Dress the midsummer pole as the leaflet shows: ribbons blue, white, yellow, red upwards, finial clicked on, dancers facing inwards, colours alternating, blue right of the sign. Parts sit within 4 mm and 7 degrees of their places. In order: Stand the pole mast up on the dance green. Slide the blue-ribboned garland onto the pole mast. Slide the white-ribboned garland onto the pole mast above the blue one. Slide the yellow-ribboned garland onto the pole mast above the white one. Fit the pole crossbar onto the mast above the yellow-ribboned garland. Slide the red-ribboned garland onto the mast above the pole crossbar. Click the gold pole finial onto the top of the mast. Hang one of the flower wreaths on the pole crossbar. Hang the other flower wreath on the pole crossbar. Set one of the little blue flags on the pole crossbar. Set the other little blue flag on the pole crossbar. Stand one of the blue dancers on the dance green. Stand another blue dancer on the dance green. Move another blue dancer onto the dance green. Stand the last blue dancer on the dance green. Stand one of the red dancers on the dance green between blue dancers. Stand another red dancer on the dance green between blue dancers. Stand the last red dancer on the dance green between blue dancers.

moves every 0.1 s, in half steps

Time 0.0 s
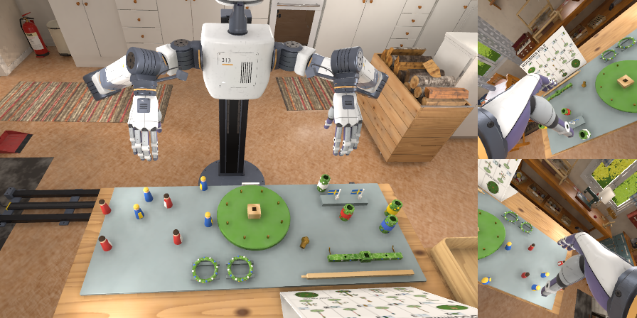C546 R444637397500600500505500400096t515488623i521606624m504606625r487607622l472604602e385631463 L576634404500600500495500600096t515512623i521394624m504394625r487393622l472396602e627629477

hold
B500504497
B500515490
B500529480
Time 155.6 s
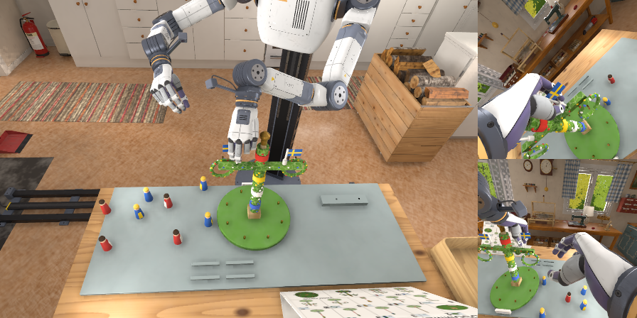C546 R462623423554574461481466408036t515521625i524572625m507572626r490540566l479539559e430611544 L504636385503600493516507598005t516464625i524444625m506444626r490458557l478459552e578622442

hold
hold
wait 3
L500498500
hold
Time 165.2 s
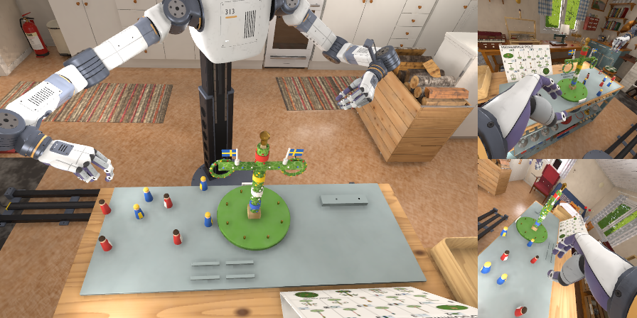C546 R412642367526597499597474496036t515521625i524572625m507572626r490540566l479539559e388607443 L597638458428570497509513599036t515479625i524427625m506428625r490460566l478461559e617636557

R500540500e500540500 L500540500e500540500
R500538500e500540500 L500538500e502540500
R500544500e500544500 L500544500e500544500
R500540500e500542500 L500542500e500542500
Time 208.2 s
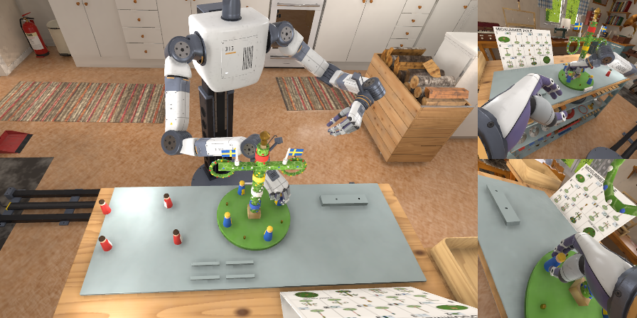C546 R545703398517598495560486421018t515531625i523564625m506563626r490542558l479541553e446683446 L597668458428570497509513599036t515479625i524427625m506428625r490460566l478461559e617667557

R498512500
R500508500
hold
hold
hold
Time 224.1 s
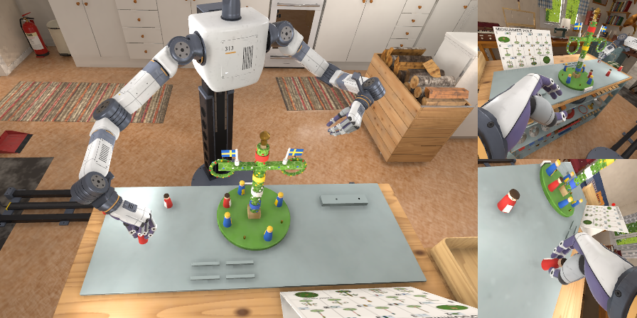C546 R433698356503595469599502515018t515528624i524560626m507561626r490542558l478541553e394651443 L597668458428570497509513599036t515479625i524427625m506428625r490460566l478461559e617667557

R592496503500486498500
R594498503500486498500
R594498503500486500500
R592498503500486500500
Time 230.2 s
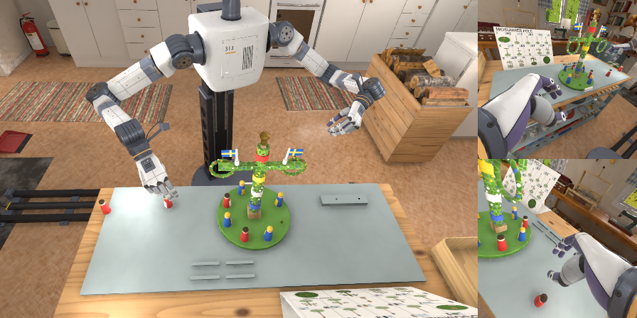C546 R448682388531595499536487408038t515520624i524574626m506573625r490540566l479539560e375653473 L597667458428570497509513599036t515479625i524427625m506428625r490460566l478461559e617667557

R428568553528560502500
R447560542520546501500
R468552528514530501500
R489546513
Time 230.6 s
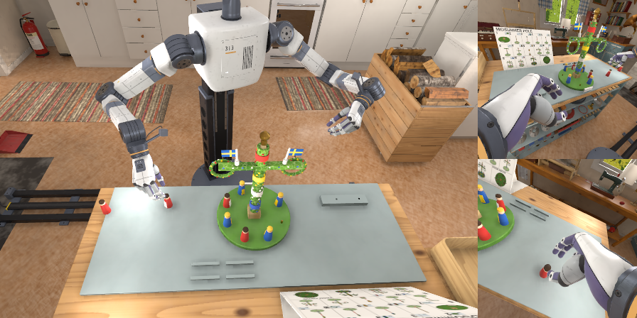C546 R439694396531595502508499400038t515520624i524574626m506573625r490540566l479539560e376662488 L597668458428570497509513599036t515479625i524427625m506428625r490460566l478461559e617667557

R500538504504504502500
R502520500
hold
hold
R502512500
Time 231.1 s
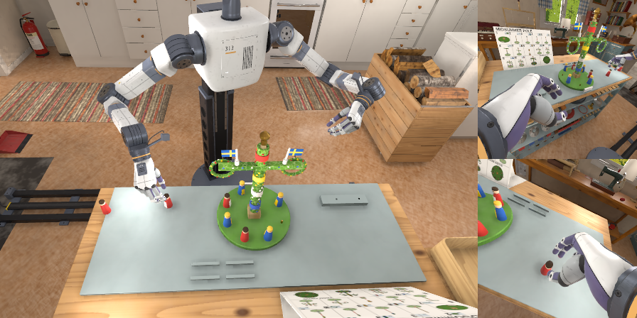C546 R439697396531595502507500400038t515520624i524574626m506573625r490540566l479539560e377663488 L597668458428570497509513599036t515479625i524427625m506428625r490460566l478461559e617666557

R504522500500498500500
R504528500
R504530498
R506534498
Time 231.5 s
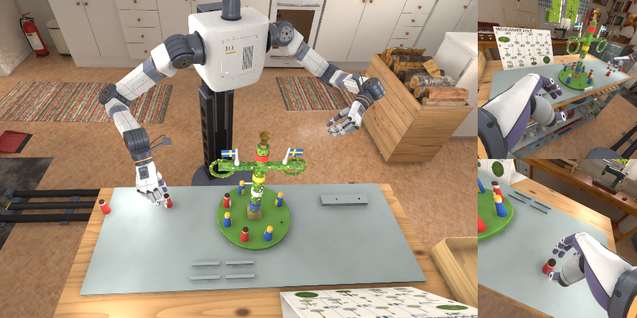C546 R440703396531595503508500400038t515520624i524574626m506573625r490540566l479539560e378665489 L597668458428570497509513599036t515479625i524427625m506428625r490460566l478461559e617666557

R506536500
R506530502
R506522500t500505500i500493500m500495500
hold
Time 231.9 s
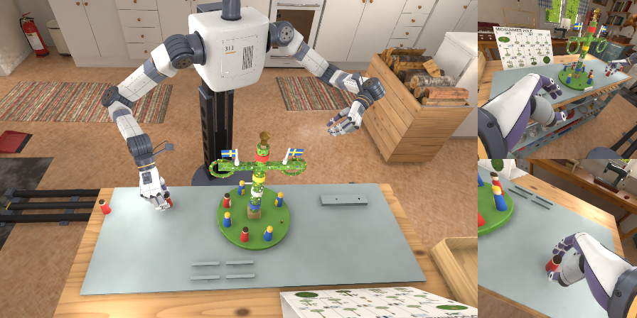C546 R441709396531595503508500400037t515521624i524572626m506573625r490540566l479539560e380668490 L597668458428570497509513599036t515479625i524427625m506428625r490460566l478461559e617666557

Rt500505500i500493500m500495500
R500500500t500504500i500493499m500495500
Rt500504500i500493500m500495500
Rt500504500i500493500m500495500
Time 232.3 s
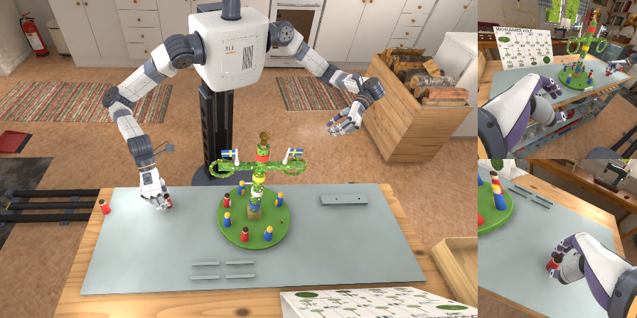C546 R441709396531595502508500400022t515527625i524563626m506566626r490540566l479539560e380668490 L597668458428570497509513599036t515479625i524427625m506428625r490460566l478461559e617666557

Rt500505500i500494500m500495500
Rt499500500i499499499m500495500
Rt500502500i499498499m500499500
Rt500506498i499495498m500498498r500500499
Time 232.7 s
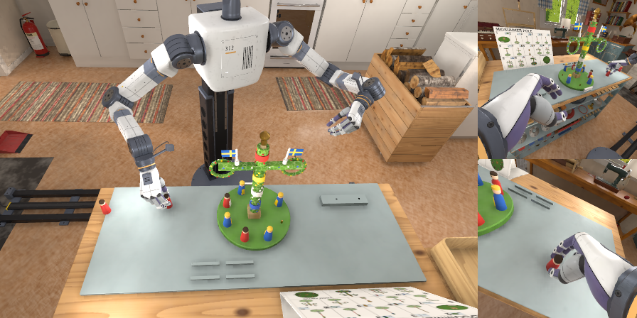C546 R441709396531595502508500400020t515527625i524561626m506562626r490540566l479539560e380668489 L597668458428570497509513599036t515479625i524427625m506428625r490460566l478461559e617666557

Rt501512497i499492498m500497498r500500497l500500497
Rt501511497i499493498l501500497
Rt501510498i499494499r500500497
R500496500t501509498r500500497l501501498
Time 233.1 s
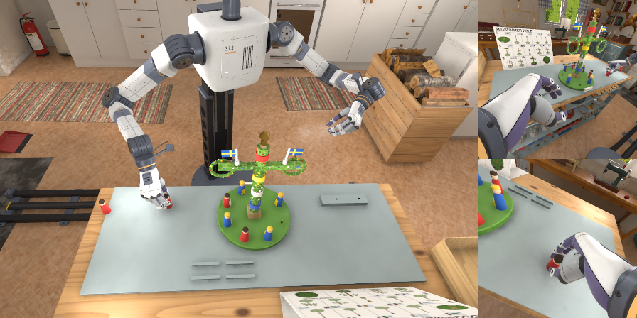C546 R441709396531595502508500400017t515528624i524560626m506562625r490540563l479539557e380668490 L597668458428570497509513599036t515479625i524427625m506428625r490460566l478461559e617666557

R500476500l500500498
R502456500t501508498r500500497l500500498
R510454503500498500500r500500497l500500498
R526462506m500498499r500501498l500501498
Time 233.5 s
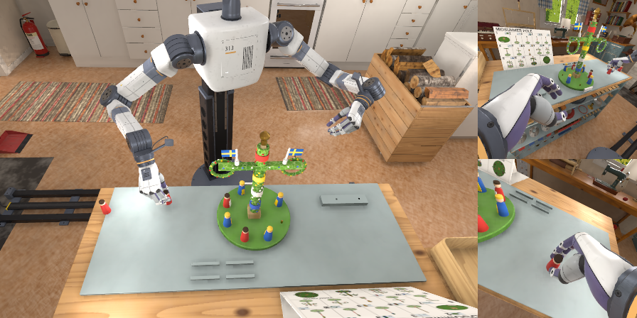C546 R442702396531595503508500400017t515528624i525559626m506562625r490540560l479540554e379666488 L597668458428570497509513599036t515479625i524427625m506428625r490460566l478461559e617666557

R552472508502496500500
R575480513504492500500
R585484516502492500500r499501499
R587484518502492500500e520506445
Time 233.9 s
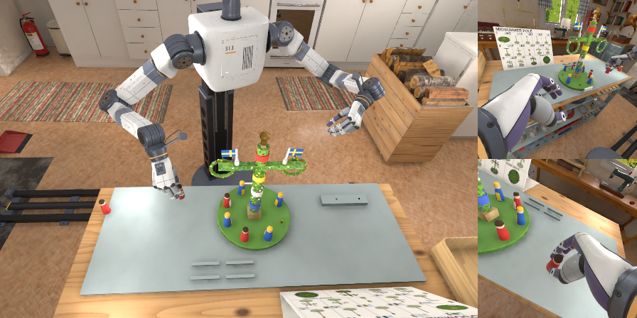C546 R456697399530595505512501401018t515528624i525559626m506562625r490541559l479541553e381667480 L597668458428570497509513599036t515479625i524427625m506428625r490460566l478461559e617666557

R585478518502492500500t502509498m500497499l500501499e526508444
R585472520502494500500r500501499
R583468522502494500500l500501499
R581466522500494500500r500501499
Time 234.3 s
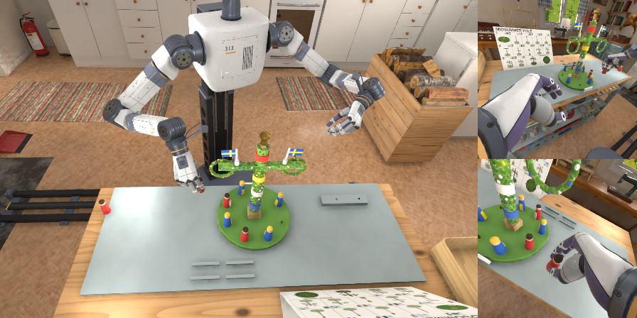C546 R474692403529595508517503402017t515528624i525560626m506562625r490542557l478542552e388669468 L597668458428570497509513599036t515479625i524427625m506428625r490460566l478461559e617667557

R579460522500494500500
R577460522500494500500
R579462522500492500500
R581468522500492500500
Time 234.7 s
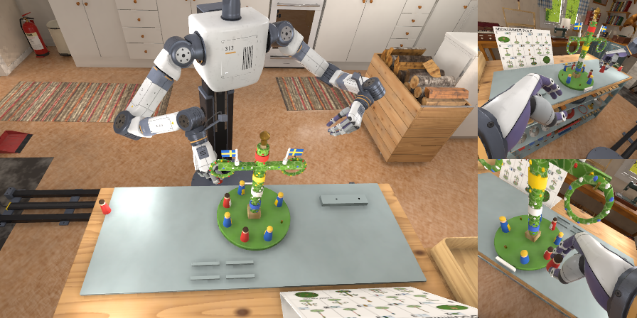C546 R491684408529595509522503402017t515528625i525560626m506562625r490543557l478542552e402674457 L597668458428570497509513599036t515479625i524427625m506428625r490460566l478461559e617667557

R585480518500492498500
R587492514500492498500
R585510510500490500500
R584526506498490500500
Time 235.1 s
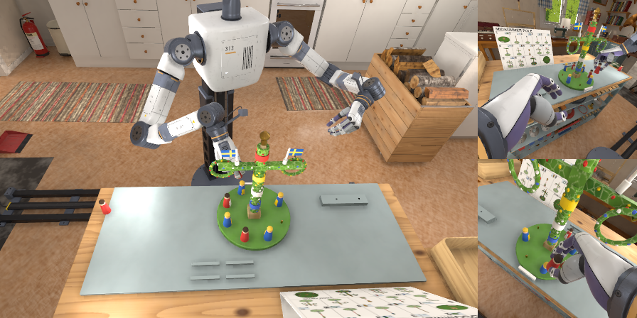C546 R509682411528595511528502404017t515528625i525560626m506562625r490543557l478542552e419679449 L597668458428570497509513599036t515479625i524427625m506428625r490460566l478461559e617667557

R580542502496490500500
R574550499496490498500
R568552497498490498500
R558550496498490498500
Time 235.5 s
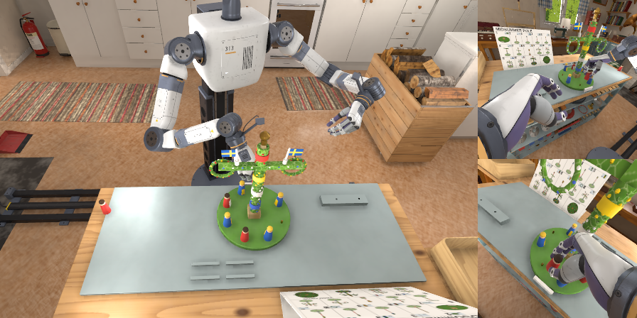C546 R525692411528595511535501406017t515528625i525560626m506562625r490543557l478542552e430683449 L597668458428570497509513599036t515479625i524427625m506428625r490460566l478461559e617667557

R538544497
R516536499
R504522500
hold
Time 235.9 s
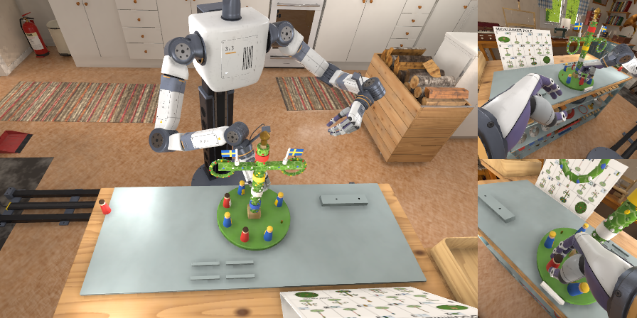C546 R530699411528595511537500407017t515528625i525560626m506562625r490543557l478542552e433685451 L597668458428570497509513599036t515479625i524427625m506428625r490460566l478461559e617667557

hold
hold
R498502500498500500500
R498506500
R498510500498500498500
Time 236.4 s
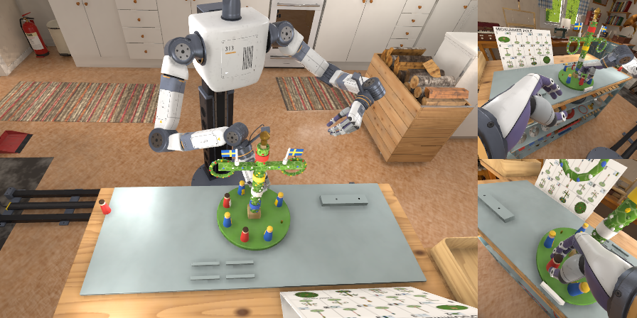C546 R530700411528595510537499407017t515528625i525560626m506562625r490543557l478542552e433685451 L597668458428570497509513599036t515479625i524427625m506428625r490460566l478461559e617667557

R498512500498500498500
R498512500
R500512498
R500512500
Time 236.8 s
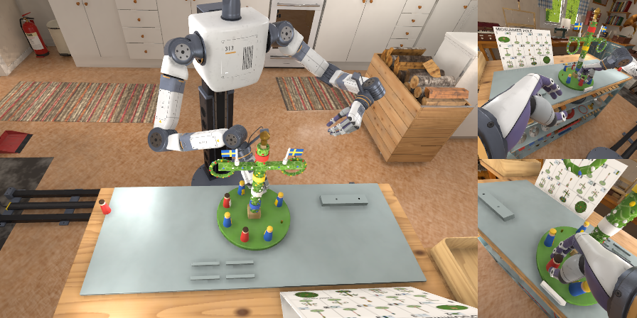C546 R530702411529595509537498407017t515528625i525560626m506562625r490543557l478542552e431686453 L597668458428570497509513599036t515479625i524427625m506428625r490460566l478461559e617667557

R500512500i498493498m500498500
hold
hold
hold
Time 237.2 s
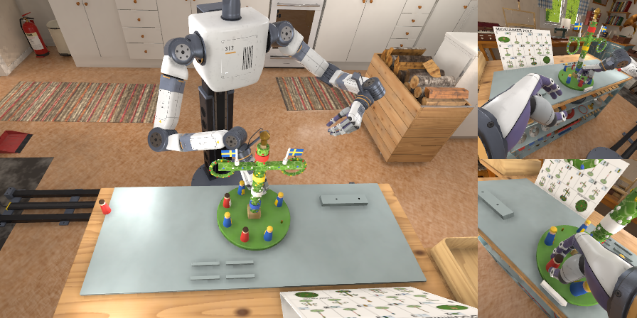C546 R530704411529595509537498407017t515528625i524560626m506562626r490543557l478542552e431686453 L597668458428570497509513599036t515479625i524427625m506428625r490460566l478461559e617667557

Rt501505499i499497499m500499500
Rt500501500i501500500m500500499
Rt500498500i500502500m500502500
Rt500496500i500504500m500504500
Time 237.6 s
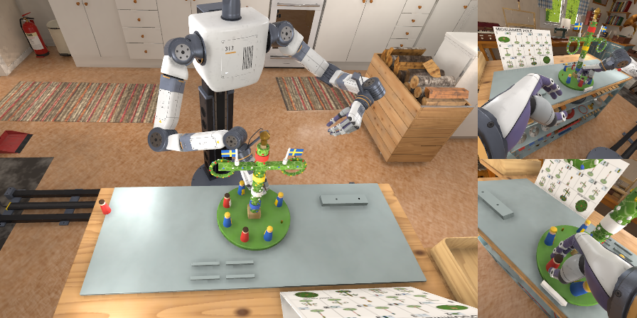C546 R530704411529595509537498407020t515527625i525561627m506563625r490543557l478542552e431686453 L597668458428570497509513599036t515479625i524427625m506428625r490460566l478461559e617667557

Rt500490499i500514499m500511500r500500502l500500501
R500496500t500492500i499513499m500509500r500498503l500498503
R494480498t500497500i499508499r500497504l501498505
R486462497r500499503l501498505
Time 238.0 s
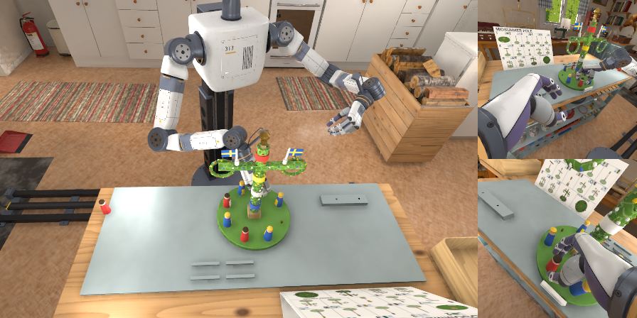C546 R529702410529595510537498407039t515519624i524574626m506572625r490541560l478540555e431686453 L597668458428570497509513599036t515479625i524427625m506428625r490460566l478461559e617667557

R472458498i500499500r500500502l500500503
R458458499500500498500i501500500m500501500r500500502l500500502
R432450501i501500500r500500502l500500502e436474493
R408442503502500496500i500501500r500500502e412462496
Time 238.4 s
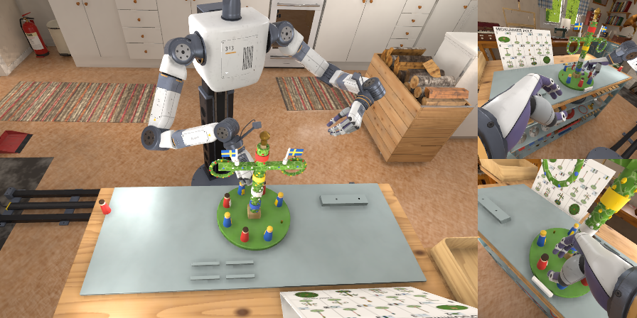C546 R520693410530595509537497407038t515521625i524573625m506573626r490540563l478540558e423682451 L597668458428570497509513599036t515479625i524427625m506428625r490460566l478461559e617667557

R393436504i499500500r500500502e397454505
R387434504502498496500r500500502e393446514
R383438504r500500502
R379446503500496500500
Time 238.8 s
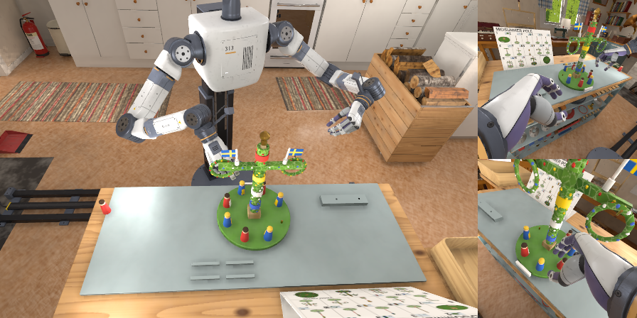C546 R497679411533594510538497407038t515521625i523573625m506573626r490540565l478540559e401671454 L597668458428570497509513599036t515479625i524427625m506428625r490460566l478461559e617667557

R382458500498492502500
R384470498494490506500e403430567
R380488491489486511500e442486586
R379506487483482517500e469522596
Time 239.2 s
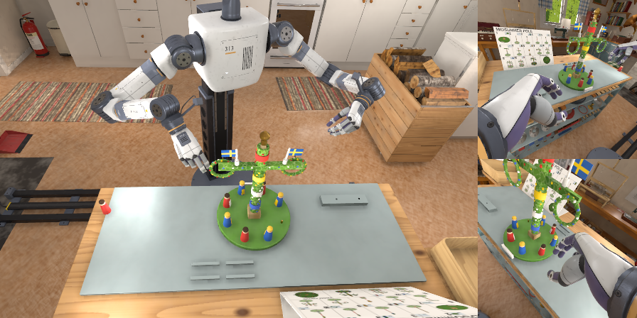C546 R471673411528596508545494411038t515521625i523573625m506573626r490540566l478540559e381659468 L597668458428570497509513599036t515479625i524427625m506428625r490460566l478461559e617667557

R379526481478480523500e481526595
R379542477474476528500
R381550477470472532500
R383548480466470534500
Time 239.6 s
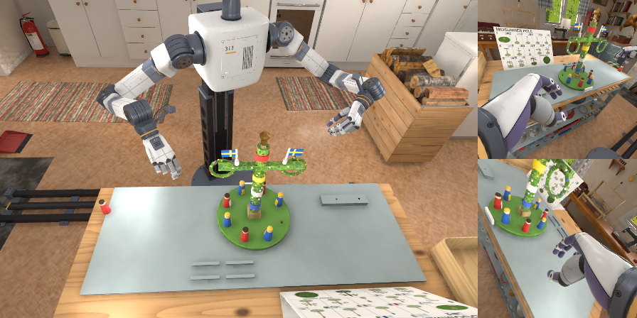C546 R445680406510599493561488422038t515521625i523573625m506573626r490540566l478540559e377663488 L597668458428570497509513599036t515479625i524427625m506428625r490460566l478461559e617667557

R383544482461466539500
R381542483459464543500
R379540485455460545500
R379538487453458547500
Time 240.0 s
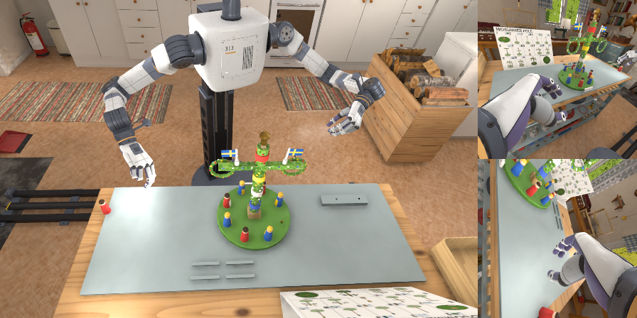C546 R419689401487592463583489445038t515521625i523573625m506573626r490540566l478540559e376664504 L597668458428570497509513599036t515479625i524427625m506428625r490460566l478461559e617667557

R382536490452460549500
R388534490455462547500
R405532489461466539500
R425528489470474532500
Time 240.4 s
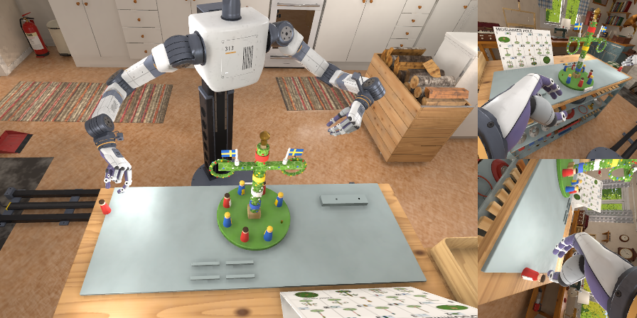C546 R395695398476569431596504471038t515521625i523573625m506573626r490540566l478540559e378663516 L597668458428570497509513599036t515479625i524427625m506428625r490460566l478461559e617667557

R453528487482484521500
R477530482491492509500
R495524486
hold
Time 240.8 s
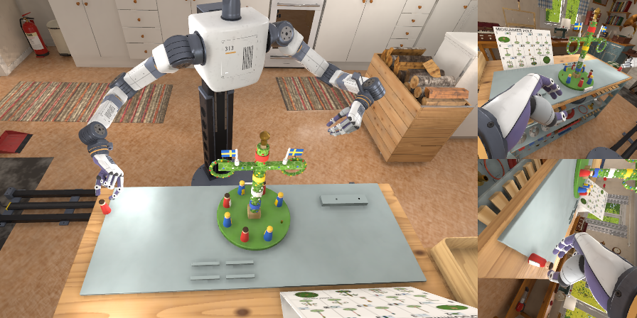C546 R389700394476560424597510478038t515521625i523573625m506573626r490540566l478540559e380666515 L597668458428570497509513599036t515479625i524427625m506428625r490460566l478461559e617667557

hold
R500498502
hold
R498508498
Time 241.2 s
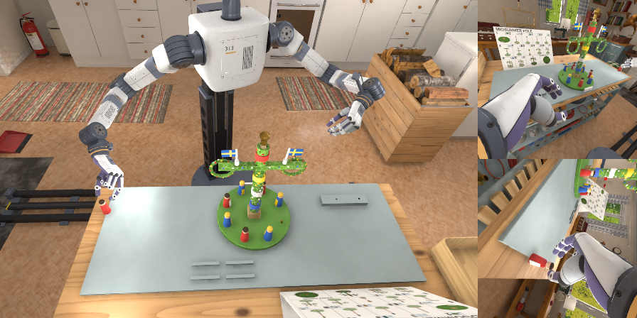C546 R389700394476560424597510478038t515521625i523573625m506573626r490540566l478540559e380666515 L597668458428570497509513599036t515479625i524427625m506428625r490460566l478461559e617667557

R498520496
R497530490502502500500
R495534486
R493532483
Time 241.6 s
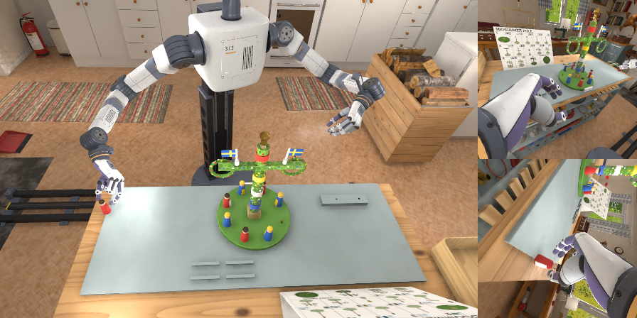C546 R388706392475561425597511477038t515521625i523573625m506573626r490540566l478540559e381668513 L597668458428570497509513599036t515479625i524427625m506428625r490460566l478461559e617667557

R493526483t500503500i500497500m500497500
R497516488t500505500i500495500m500495500
R498506494t500505500i500495500m500495500
Rt500505500i500495500m500494500
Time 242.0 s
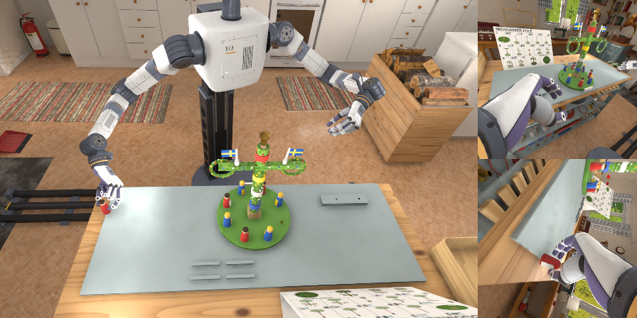C546 R387710390475561425597511477029t515525625i523569625m506569626r490540566l478540559e381670510 L597668458428570497509513599036t515479625i524427625m506428625r490460566l478461559e617667557

Rt500504500i500495500m500495500
Rt500505500i500495500m500494500
Rt500505500i500495500m500494500
Rt500499500i500499500m500494500
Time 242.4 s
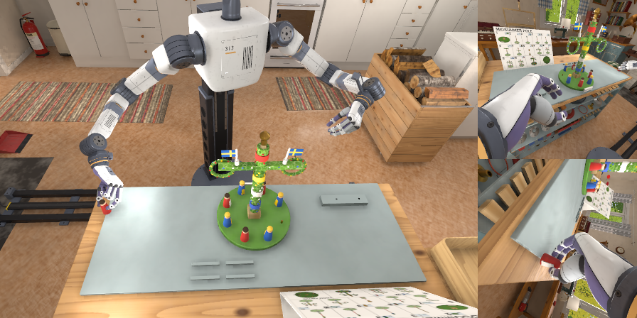C546 R387710390475561425597511477021t515528625i524565626m506563626r490540566l478540559e381670510 L597668458428570497509513599036t515479625i524427625m506428625r490460566l478461559e617667557

Rt500502499i500498499m500499499
Rt501508498i500496499m500498499r500500499
Rt501513497i500495499m500497498r500500497l501500498
Rt501515497i499494499m500495498
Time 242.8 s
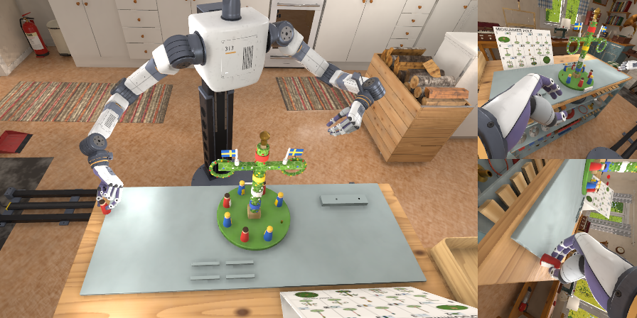C546 R387710390475561425597511477019t515529625i524564626m506562626r490540565l478540559e381670510 L597668458428570497509513599036t515479625i524427625m506428625r490460566l478461559e617667557

Rt501513496i499493498r500500497l501501497
Rt501512497r500500497
R500484500t501511497l501500498
R500460500i499494499r500500497l500500498
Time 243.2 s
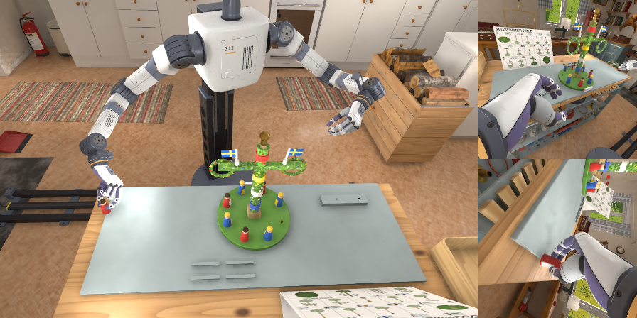C546 R387709390475561425597511477018t515529624i524563626m506562626r490540561l479540556e381669510 L597668458428570497509513599036t515479625i524427625m506428625r490460566l478461559e617667557

R512450501t501510498i499495499l500500498
R530458502500498500500r500501497l500500498
R556468506500496502500r500501497l500501498
R578472508500494502500l500501498
